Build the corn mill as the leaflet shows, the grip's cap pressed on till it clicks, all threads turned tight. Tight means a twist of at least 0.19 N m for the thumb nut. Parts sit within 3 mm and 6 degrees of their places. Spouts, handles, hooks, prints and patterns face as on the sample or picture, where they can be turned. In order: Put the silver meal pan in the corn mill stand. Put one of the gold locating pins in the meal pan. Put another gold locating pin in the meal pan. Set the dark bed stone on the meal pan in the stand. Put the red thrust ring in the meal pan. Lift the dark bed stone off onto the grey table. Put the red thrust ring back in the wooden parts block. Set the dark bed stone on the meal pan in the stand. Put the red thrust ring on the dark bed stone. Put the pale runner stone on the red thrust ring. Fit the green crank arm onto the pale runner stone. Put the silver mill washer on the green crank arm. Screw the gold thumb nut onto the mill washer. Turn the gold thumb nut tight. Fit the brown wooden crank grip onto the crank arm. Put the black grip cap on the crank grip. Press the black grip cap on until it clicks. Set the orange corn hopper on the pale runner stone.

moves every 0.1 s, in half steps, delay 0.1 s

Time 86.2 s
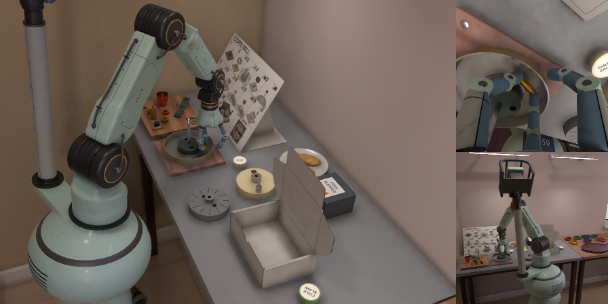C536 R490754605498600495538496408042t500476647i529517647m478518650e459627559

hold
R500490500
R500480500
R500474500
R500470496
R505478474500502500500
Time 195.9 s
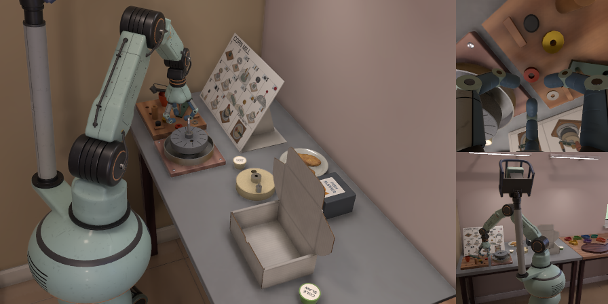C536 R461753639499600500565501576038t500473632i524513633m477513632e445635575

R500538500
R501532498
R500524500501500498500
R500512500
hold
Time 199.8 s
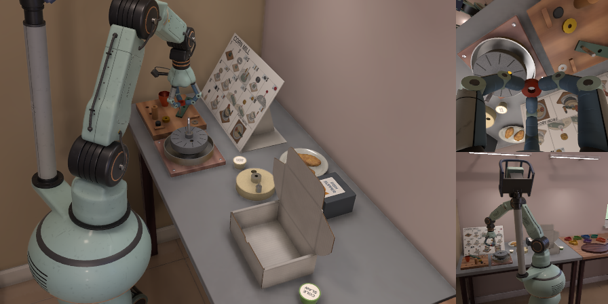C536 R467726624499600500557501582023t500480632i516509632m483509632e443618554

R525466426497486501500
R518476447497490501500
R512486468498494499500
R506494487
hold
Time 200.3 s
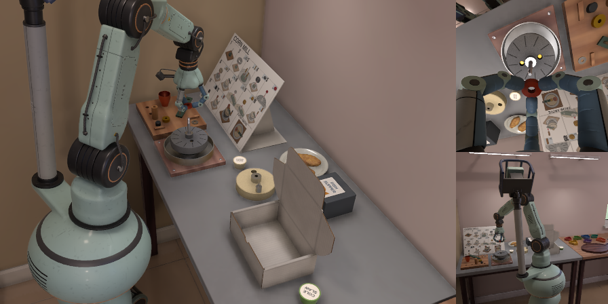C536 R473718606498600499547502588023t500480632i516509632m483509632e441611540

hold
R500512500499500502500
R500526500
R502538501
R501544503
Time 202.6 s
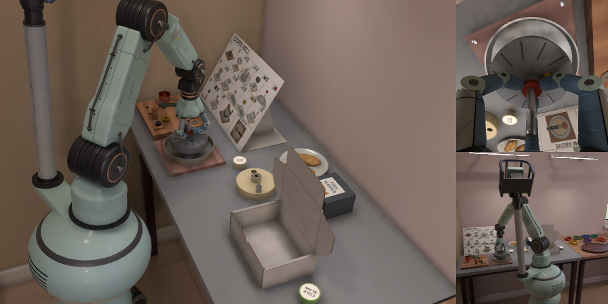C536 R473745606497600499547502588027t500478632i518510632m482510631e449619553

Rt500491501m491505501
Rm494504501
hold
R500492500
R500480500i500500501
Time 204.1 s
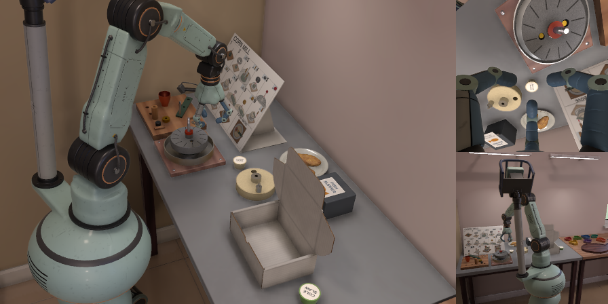C536 R491725592497600499560502580046t500468633i527515633m474515632e447611538

R579546438499518497500
R579546438499518497500
R581546439499518497500
R580546441499518497500
R577544442499518497500
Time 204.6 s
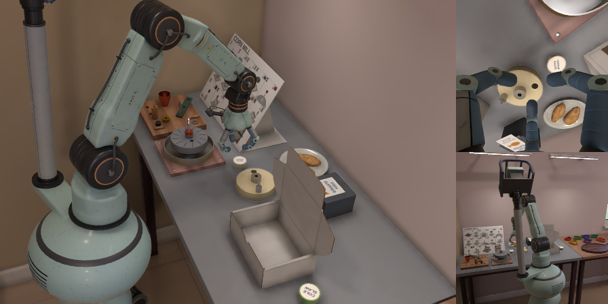C536 R516739573498600500574502567046t500468633i527515633m474515632e463618538

R569540445499518497500
R556532456499514497500
R538522473499508497500
R520512485499504497500
R505504493
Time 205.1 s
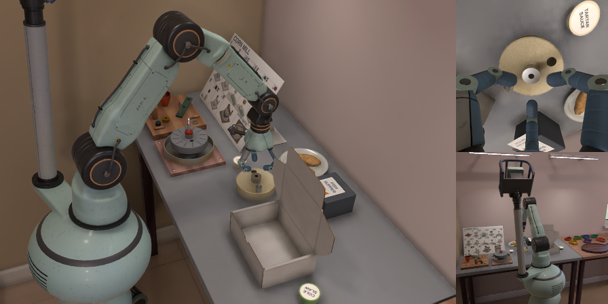C536 R529746564499600500581501559046t500468633i527515633m474515632e472623537

hold
R500500500500500500500
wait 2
R499508502
R499520502500502500500
R499534502
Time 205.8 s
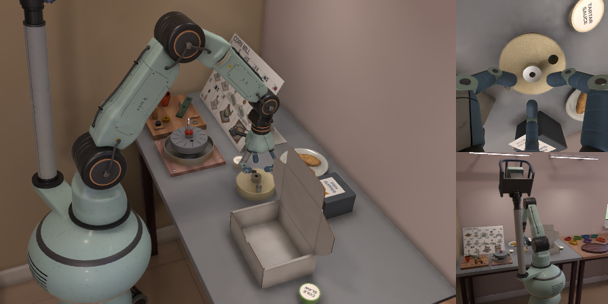C536 R529748563499600499581501558046t500468633i527515633m474515632e473625537

R500544500
R500540500
R500530500
R500522500501500498500
R500516500
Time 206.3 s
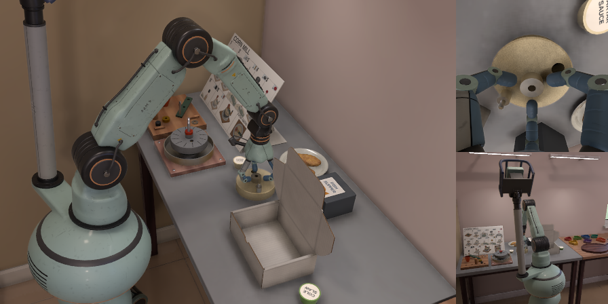C536 R529757563499600499582501558046t500468633i527515633m474515632e477628539

R500508500
R500504500
hold
hold
Rt500504500i495497500m504498500
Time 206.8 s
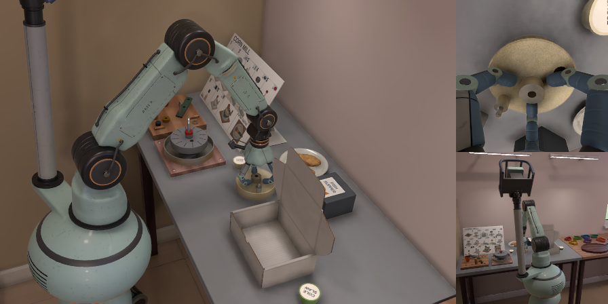C536 R529759563499600500582501558046t500468633i527515633m474515632e478630540

hold
Ri495497500m504498500
Rt500506500i495497500m504498500
Ri495497500m504498500
Ri498499500m504497500
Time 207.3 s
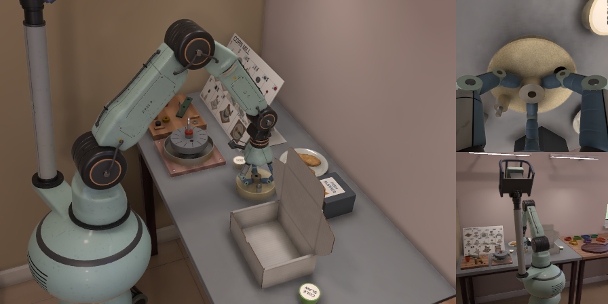C536 R529759563500600500582501558033t500475633i521512633m479513632e478630540

Rt500503500i500500499m504497500
R500500500t500499500i498499499m500499500
Rt500506496i488493493m509495494
Rt500512492i481489487m516491488
Rt500513492i480489486m518490487
Ri482489487
Rm517490488
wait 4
R501498498
hold
hold
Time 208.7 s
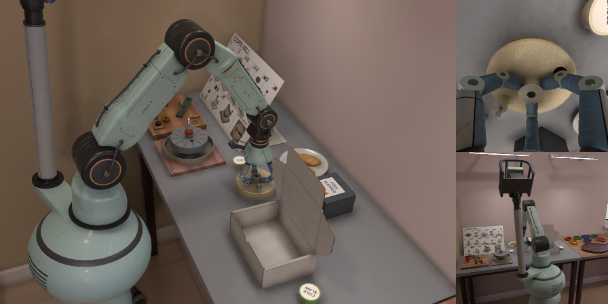C536 R529759563499600499582501558027t500478632i519511632m482511632e478630540

hold
R500488500
R500478500
R500470500t500514490i480488484m519489484
R498470499t500516489i478487482m521488482
R500470500t500518487i476486479m523487479
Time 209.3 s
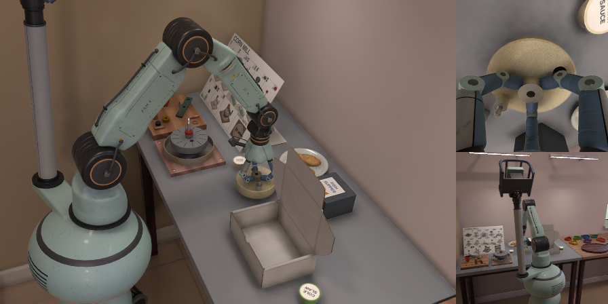C536 R529755563499600500582501558027t500478633i518510633m482510632e476627539

R500480500
hold
hold
hold
hold
R500480500
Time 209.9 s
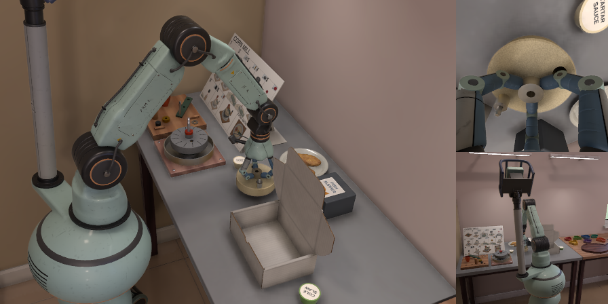C536 R529754563499600500582501558027t500478633i519510633m482510632e476627538

R497464501
R488440508
R473426517500496500500
R453424534500492500500
R436432549499492502500
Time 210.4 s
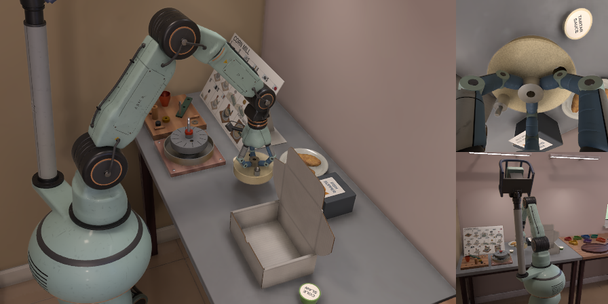C536 R525741566500600500581500559027t500478633i518510633m482510632e469621536

R425434557499490502500
R426438555500490500500
R426438555499490502500
R426438555499490502500
R425438557499488502500
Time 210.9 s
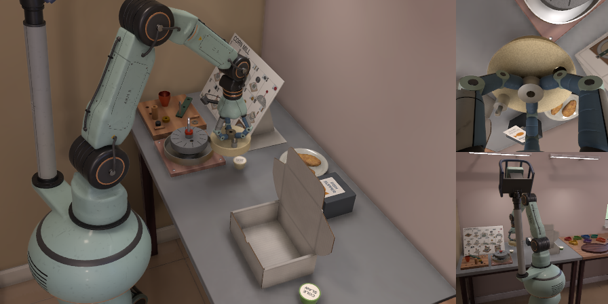C536 R505726581499600499575501566027t500478633i518510633m482510632e453613536

R425438557499488502500
R427438558500490500500
R425438557500490500500i476486480
R424442556499490502500
R425454557499488502500
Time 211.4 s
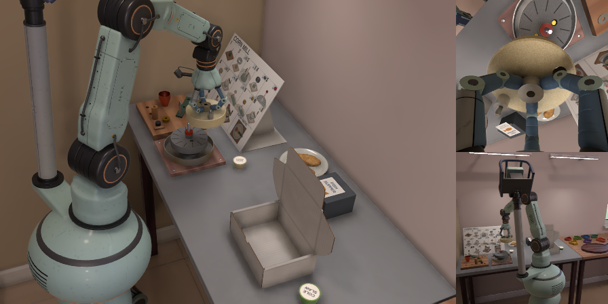C536 R483709598500600498567502574027t500478633i518510633m482510632e441609534

R437494549499490502500
R454530537501494503500
R476540520
R492530508500498500500
R500512500
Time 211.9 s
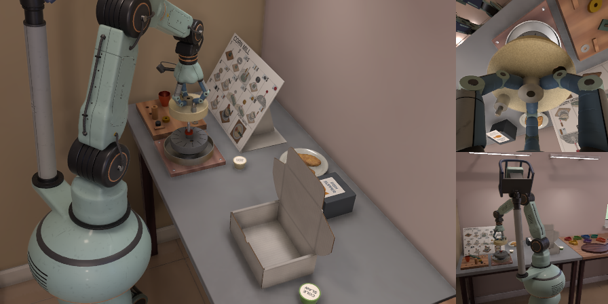C536 R473714607499600497563503578027t500478633i519510633m482510632e440610538

hold
hold
R499504497
R499514497502502501500
R499516497
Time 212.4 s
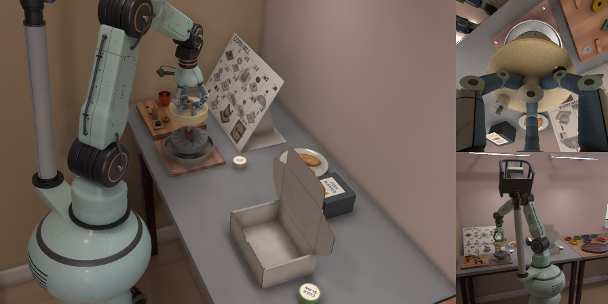C536 R473717606499600497563503578027t500478633i519510633m482510632e441610540

R500512500
R500516500
R500522500t500518486i476486480m523486478
R499522497
R498520499
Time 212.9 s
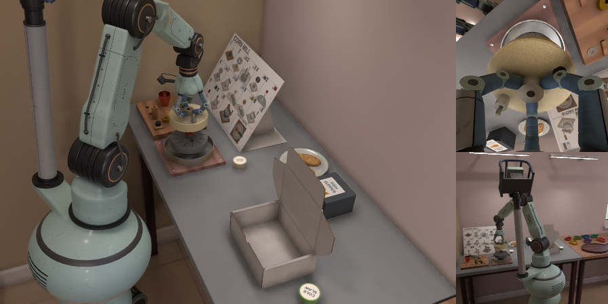C536 R473724606499600498563502578027t500478633i518510633m482510632e442612542

R500528500
R500538500
R501542498
R498538499
R498526499
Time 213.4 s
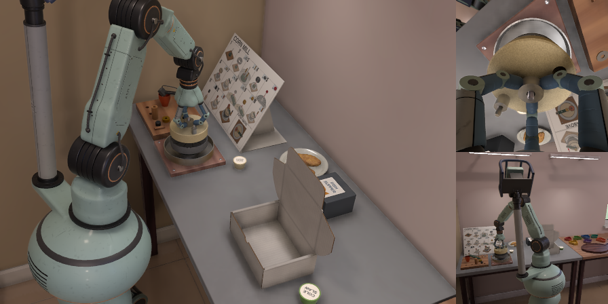C536 R473736606499600498563502578027t500478633i518510633m482510632e445615548

R500514500
R501502498
hold
hold
hold
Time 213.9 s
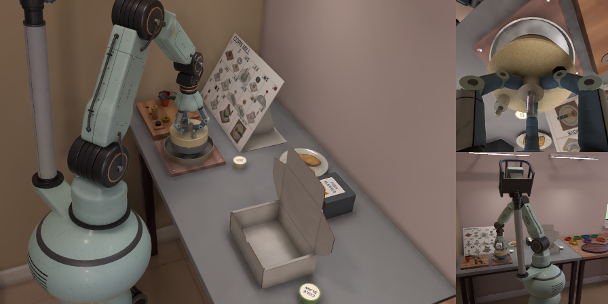C536 R473739606499600498563502578027t500478633i519510633m482511632e446617550

R498504499t500510494i487492492m513492491
Rt500499500i499500500m501500500
Rt500498500i502501500m498501500
Rt500496500i503502500m496502500
Rt500492500i507504500m493504500
Rt500494500i508505500m493504500
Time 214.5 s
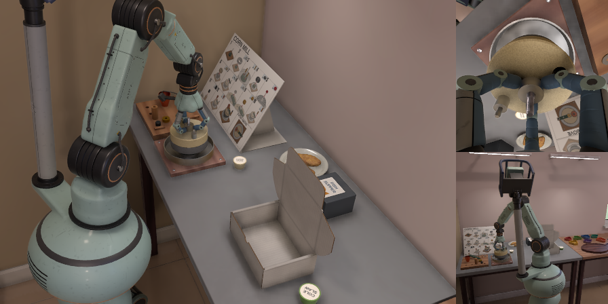C536 R473740606499600498563502578035t500473633i521512632m478513632e447617550

Rt500497500i508505500m496502500
hold
R500494500t500500501i498499500m502499500
R500482500t500503500i492496498m507496498
R500460500t500506498i487493495m511494495
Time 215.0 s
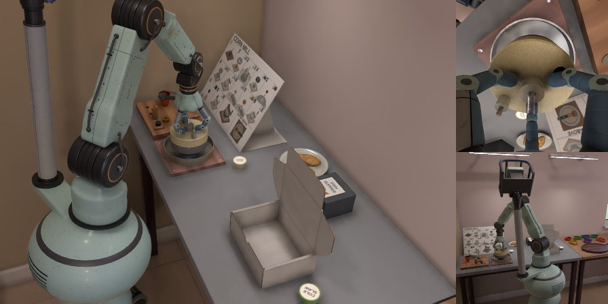C536 R473739606499600498563502578043t500470633i526515632m475514632e446617550

R500438500t500500499i501501501m498501501
R497432516502506501500t500498500
R491442546504518502500m493504503
R484470572504526502500
R482504588506532502500
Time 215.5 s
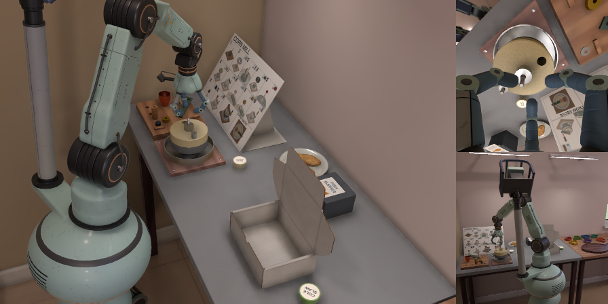C536 R471724613498600500570501572042t500471632i525515632m475514632e443613545

R481524594507536503500
R480532592507536503500
R480534592507534505500
R480536593507534505500
R481534590507534503500
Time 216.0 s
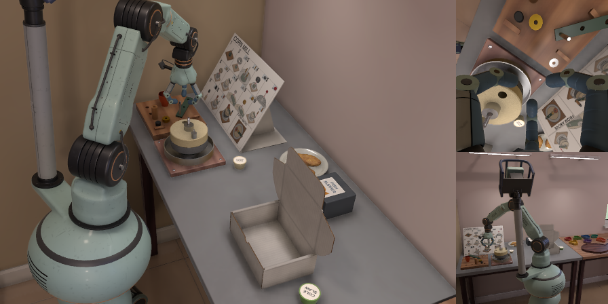C536 R466731638496600505589501545043t500470632i525515633m475515632e445623561

R482532582507532503500
R486524564507524505500
R492516544506518502500
R497508523504510502500
R499504508
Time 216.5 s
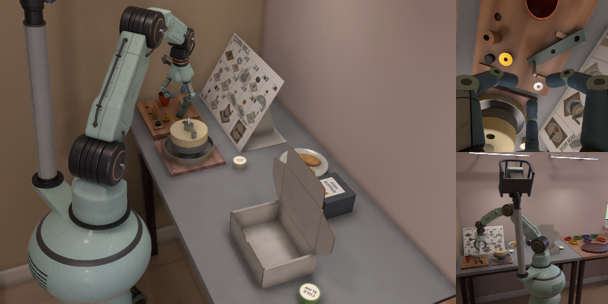C536 R462737656495599510597502523043t500470632i525515633m475515632e445634574

hold
hold
hold
R499512502t500509500i490494500m510494500
R500526504
R499538506498500499500t500505500i496497500m505497500
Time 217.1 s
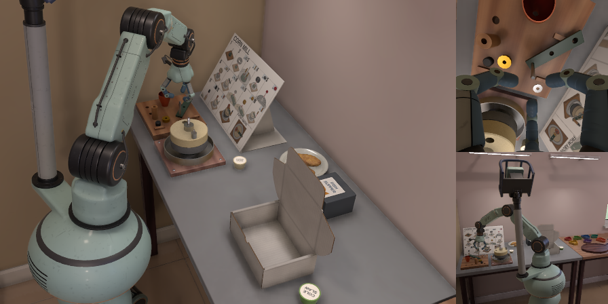C536 R462739656495599511597502523033t500475633i521512633m479512633e445636576

R499540506t500502500i497498500m503498500
R498534506t500502500i498499500
R498522504m502499500
R500512500t500500499i498499499m502499499
Rt500503498i494496496m506497496
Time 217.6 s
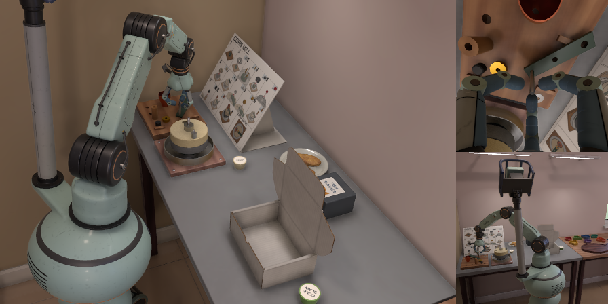C536 R462748658495599510597502523022t500480633i516509633m484509633e446640579

R500500500t500501500i498499499m502499499
Rt500503499i496498498m504498498
Rt500501501i503502502m497502502
hold
Rt500504501i498499502m502499502
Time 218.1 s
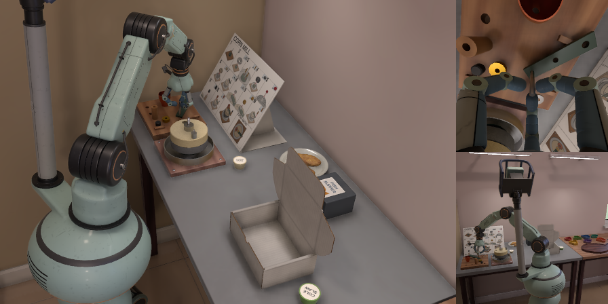C536 R462748658495599510597502523018t500482632i514508632m486508632e446640579

Rt500505501
Rt500505500
Rt500505500i495497500m505497500
Rt500505500
Rt500504500i495497500m505497500
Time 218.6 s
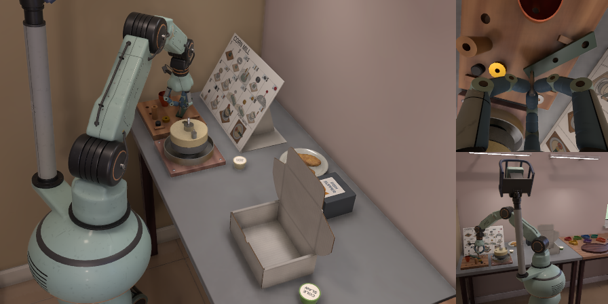C536 R462748658495599510597502523006t500489633i510506633m490506633e446640579

Rt500503498i495497496m505497496
Rt500510491i486492486m514492486
Rt500516485i478487476m522488476
Rt500517485i477487476m523487476
hold
hold
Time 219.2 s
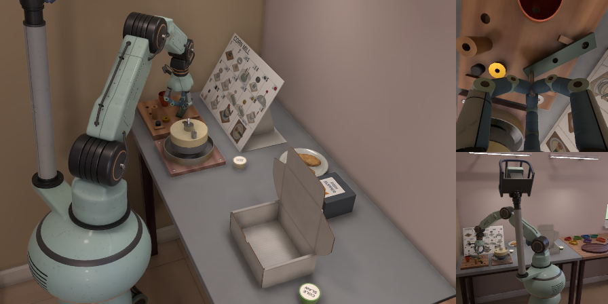C536 R462748658495599510597502523003t500491632i508505632m492505632e446640579

R500490500
R500480500
R500472500
R500466500
R500468500
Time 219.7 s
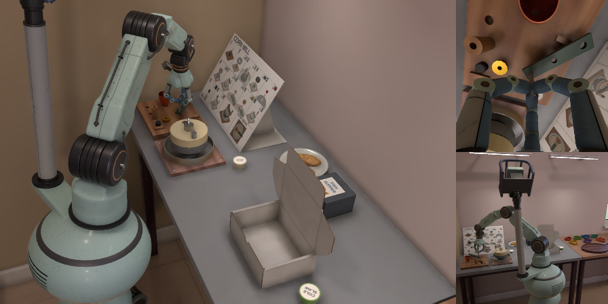C536 R462742658495599510597502523003t500491632i508505632m492505632e445638578

R501476498
R500486500
hold
hold
hold
hold
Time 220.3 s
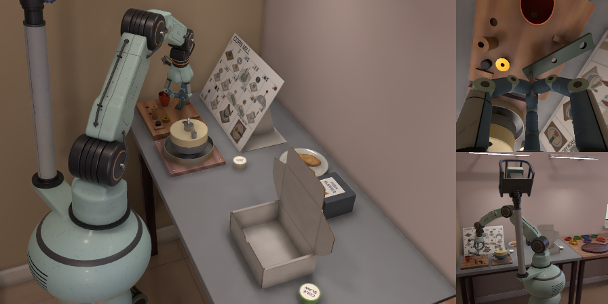C536 R462739658495599510597502523003t500491632i508505632m492505632e445637577

R500488500
R500474500
R500450500
R500430496501498498500
R506420476501494498500
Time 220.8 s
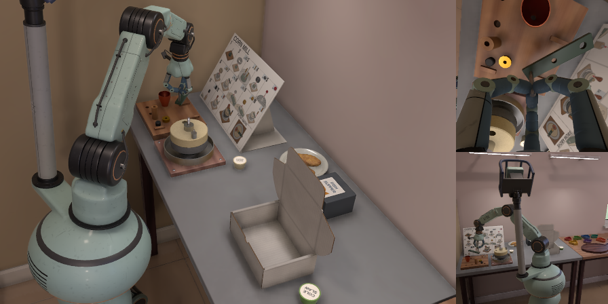C536 R462731658495599510597502523003t500491632i508505632m492505632e445635575

R513420455501488498500
R518434432499482497500
R522452414497478497500
R524466408497476497500
R525470406497476497500
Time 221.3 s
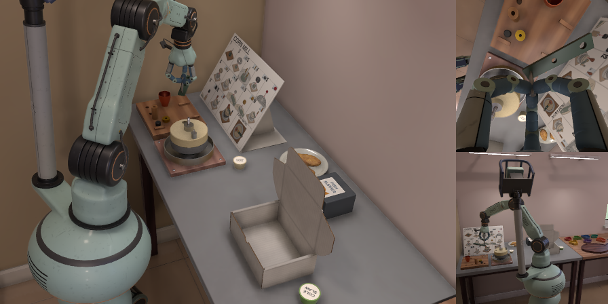C536 R466714641497600509593500538003t500491632i508505632m492505632e443621560

R526472404497476497500
R527472403497474497500
R526472404497474497500
R526472404495476496500
R526474404495476496500
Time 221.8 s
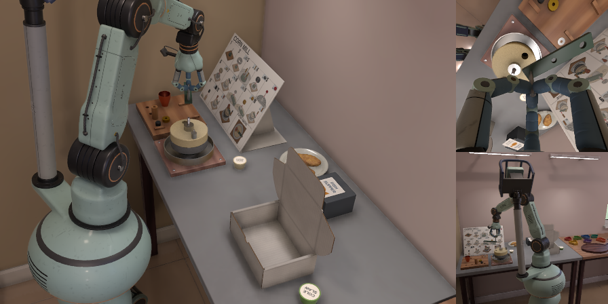C536 R474706612498600507580497560003t500491632i508505632m492505632e439609536

R526474404497474497500
R527474403497474497500
R525480406495476496500
R520504422497480497500
R517530440496484498500
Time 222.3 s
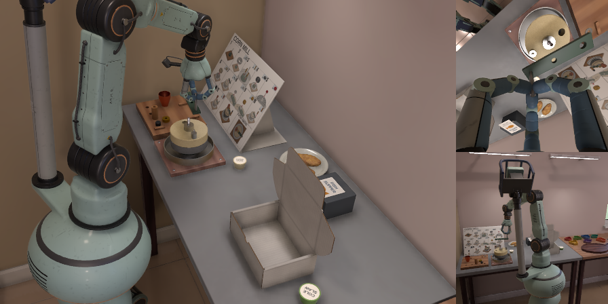C536 R480700589500600505565496576003t500491632i508505632m492505632e433605522

R512536468
R505530489498496499500
R501516498
hold
hold
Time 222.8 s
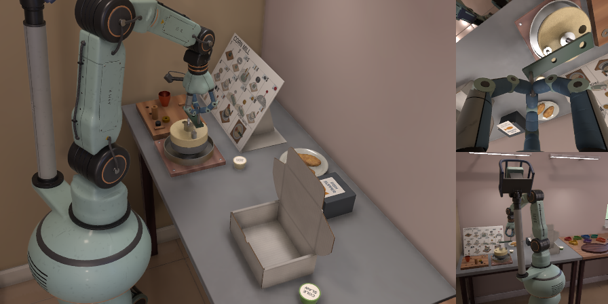C536 R482707583500600504560497580003t500491632i508505632m492505632e433604520

R502508501
R502520501
R502530501499502502500
R502532501
R502526501
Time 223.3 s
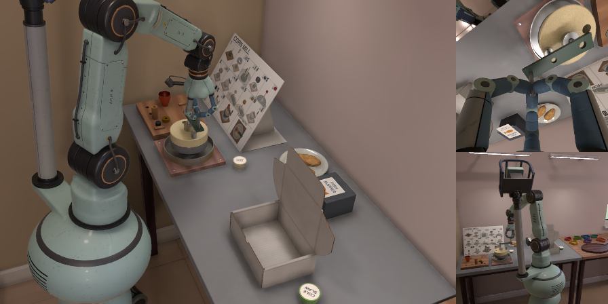C536 R482712583499600503561498579003t500491632i508505632m492505632e435605522

R502518501502500501500
R500520500
R500522500t500516486i477486476m523488477
R500522500
R500520500
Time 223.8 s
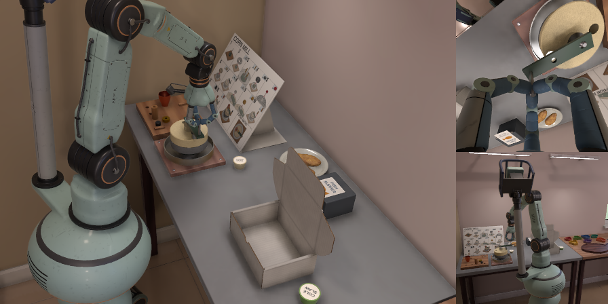C536 R482719583499600503561498579003t500491632i508505632m492505632e437606526

R500516500
R500514500
hold
hold
hold
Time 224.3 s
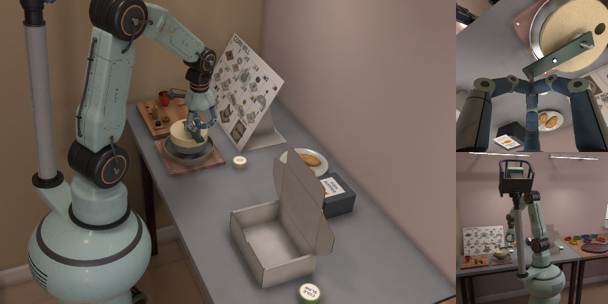C536 R482722583499600504561498579003t500491632i508505632m492505632e439607528

R500500500t500509494i487492489m513493490
Rt500500501i499500500m501500500
Rt500498500i502501500m498501500
Rt500496500i503502500m496502500
Rt500489500i509505499m491505499
R500498500t500486500i512507499m488507499
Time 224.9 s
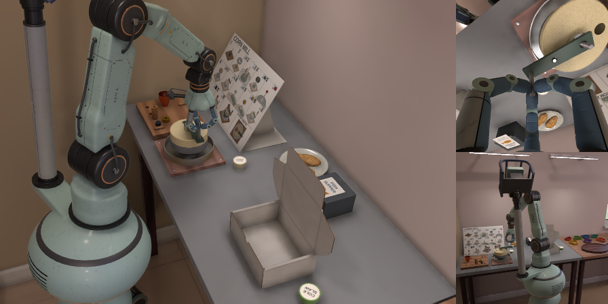C536 R482722583499600504561498579007t500489632i510506633m490506633e439607527

R500488500t500491500i509505500m491505500
R500474500m496502501
R499450502i501500501
R497436512498496499500
R495456541498482499500
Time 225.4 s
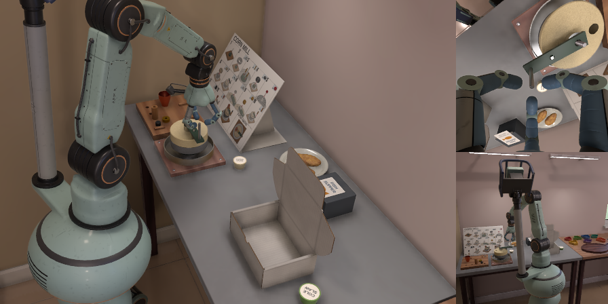C536 R482714584499600504561497579031t500476632i521512633m480512633e436605524

R493490571498470499500
R493516586498464499500
R493528586498462499500
R493532586500462500500
R492532586501464498500
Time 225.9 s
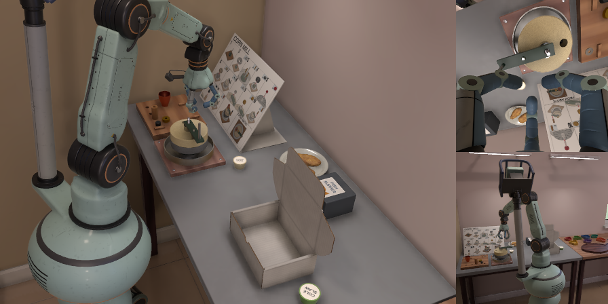C536 R480715603499600501535499594031t500476632i521512633m480511633e443611539

R492532586501464498500
R492532584500464500500
R494532585500464500500
R494532585501464498500
R492536584501464498500
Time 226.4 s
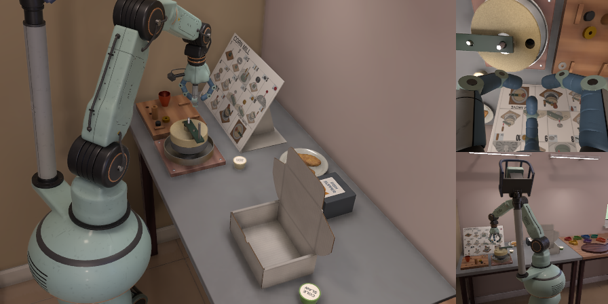C536 R479723625499600500504500600031t500476632i521512633m480511633e447619554

R492544584500464500500
R492562575500470500500
R496578561501476498500
R497582538501484498500
R498580519502490501500
